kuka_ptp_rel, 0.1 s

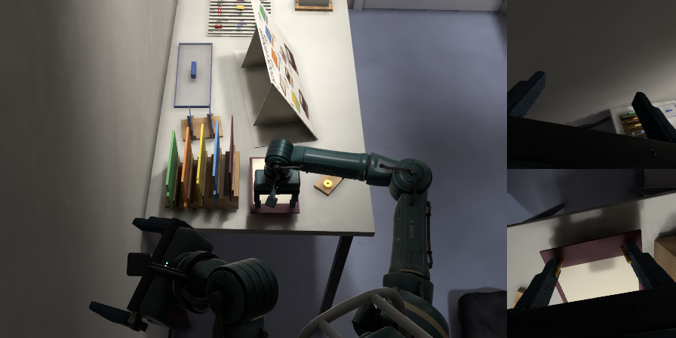R joints 117 70 -119 91 -82 85 76, 456 -442 60, 1 -1 -100, 85 53 0, 84. L joints 162 9 -94 50 100 -99 54, 411 91 651, 85 4 -52, 16 -97 17, 110. Torso joints 265. Base. Camera 99 300 1331, 29 -51 -81, -86 -51 1

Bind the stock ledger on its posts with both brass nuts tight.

R: PTP_REL {A1 0.72, A2 1.24, A3 0.45, A4 0.21, A5 -0.05, A6 1.41, A7 -4.09}
R: GRIP(76.0)
L: PTP_REL {A1 0.01, A2 -0.06, A3 0.00, A4 -0.06, A5 0.00, A6 -0.01, A7 -0.01}
